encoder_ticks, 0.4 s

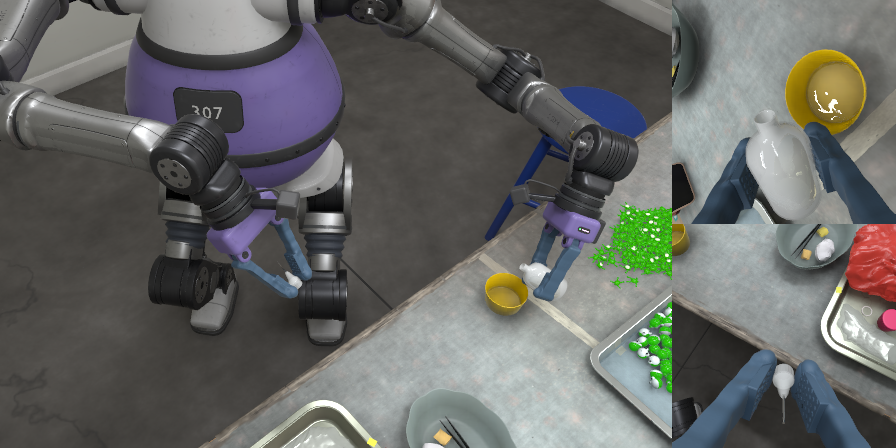R joints 89 -3 -86 73 -94 59 -163, 512 197 189, 17 54 -82, 87 -48 -13, 14. L joints -20 48 40 104 -102 81 -96, 396 546 70, 53 -28 -80, -85 -18 -50, 31. Torso joints 145. Camera 994 308 863, -65 -7 -76, -11 99 0
3066,2010,1069,2873,980,2722,199,14,1823,2595,2504,3234,883,2974,956,31,145

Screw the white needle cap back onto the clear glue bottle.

3066,2010,1070,2873,980,2722,199,0,1883,2595,2485,3103,1061,3050,973,22,146
